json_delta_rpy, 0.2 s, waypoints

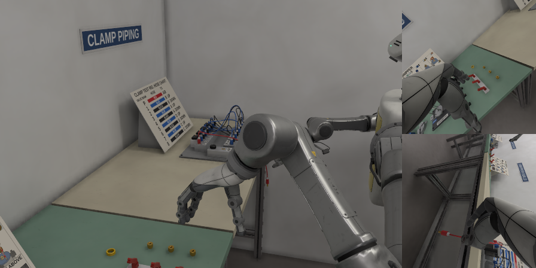R 494 -313 837, 69 -16 -70, 23 97 0, 12, tips 15 30 134, 16 71 135, 7 47 80, -11 44 71. L 403 528 1052, 0 0 -100, -100 0 0, 104, tips 9 10 133, 25 -112 135, 7 -113 135, -11 -113 131. Base. Camera 120 1146 1469, 43 -85 -32, -89 -45 -1

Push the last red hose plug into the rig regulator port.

{"right": {"position": {"x": 1.0, "y": -0.5, "z": -7.8}, "rotation": {"roll": 0.3, "pitch": 0.7, "yaw": 0.5}, "thumb": {"thumb_x": 0.1, "thumb_y": -0.7, "thumb_z": -0.6}, "index": {"index_x": -0.1, "index_y": -0.5, "index_z": 0.0}, "middle": {"middle_x": -0.1, "middle_y": -0.3, "middle_z": -0.5}, "ring": {"ring_x": 0.0, "ring_y": 0.0, "ring_z": 0.1}}, "left": {"position": {"x": 0.2, "y": -0.1, "z": 0.0}}, "base": {"forward": 0.0, "left": 0.1, "turn_left": 0.0}}
